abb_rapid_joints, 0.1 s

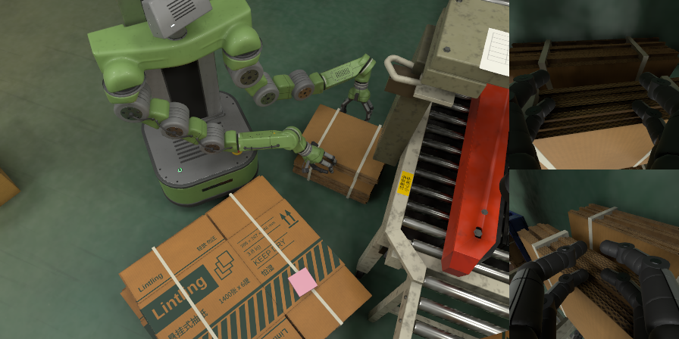R joints -71 44 -12 60 152 55 17, 352 469 208, 38 60 -70, -56 -46 -70, 13, tips 18 -15 147, 18 14 147, -18 15 147, -18 -15 147. L joints 91 26 35 33 153 127 -96, 148 712 203, 31 -13 -94, 77 62 16, 97, tips 18 57 147, 18 -57 147, -18 -55 147, -18 55 147. Torso joints 71. Camera 1046 -132 1671, -48 18 -86, 38 93 -2
T_ROB_R: MoveAbsJ [-71.1,44.2,-12.2,59.8,152.2,55.4,16.7], vmax, fine, tool0;
T_ROB_R: g_MoveTo 12.8;
T_ROB_R: Set_thumb [18.4,-14.5,146.8];
T_ROB_R: Set_index [18.4,14.3,146.6];
T_ROB_R: Set_middle [-18.4,15.2,146.8];
T_ROB_R: Set_ring [-18.4,-14.9,146.8];
T_ROB_L: MoveAbsJ [91.0,26.5,34.7,33.1,152.8,127.3,-96.1], vmax, fine, tool0;
T_ROB_L: g_MoveTo 97.5;
T_ROB_L: Set_thumb [18.4,56.8,146.5];
T_ROB_L: Set_index [18.4,-56.7,146.8];
T_ROB_L: Set_middle [-18.4,-55.4,147.0];
T_ROB_L: Set_ring [-18.4,55.3,146.8];
Set_torso [70.8];

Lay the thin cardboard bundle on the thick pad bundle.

T_ROB_R: MoveAbsJ [-72.0,44.8,-11.8,59.9,153.3,54.8,17.2], vmax, fine, tool0;
T_ROB_R: g_MoveTo 13.1;
T_ROB_R: Set_thumb [18.4,-15.4,147.0];
T_ROB_R: Set_index [18.4,14.6,146.8];
T_ROB_R: Set_middle [-18.4,9.7,145.8];
T_ROB_R: Set_ring [-18.4,-14.7,146.7];
T_ROB_L: MoveAbsJ [90.3,24.5,36.5,33.4,152.8,129.7,-96.9], vmax, fine, tool0;
T_ROB_L: g_MoveTo 96.9;
T_ROB_L: Set_thumb [18.4,56.3,146.5];
T_ROB_L: Set_index [18.4,-57.0,146.3];
T_ROB_L: Set_middle [-18.4,-58.4,146.0];
T_ROB_L: Set_ring [-18.4,61.5,145.7];
Set_torso [48.4];
